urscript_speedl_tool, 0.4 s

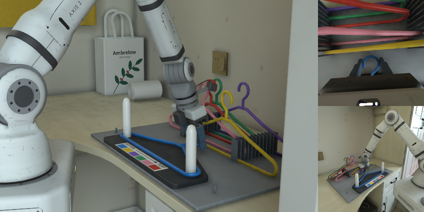R 110 382 1187, 25 96 14, 49 0 -87, 49. Base. Camera 413, 0 22 97, 100 0 0

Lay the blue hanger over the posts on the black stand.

speedl(in_tool([0.002, 0.001, 0.000, 0.01, 0.00, 0.01]), a=5)
rq_move(107)
set_base([0.000, 0.000, 0.000])
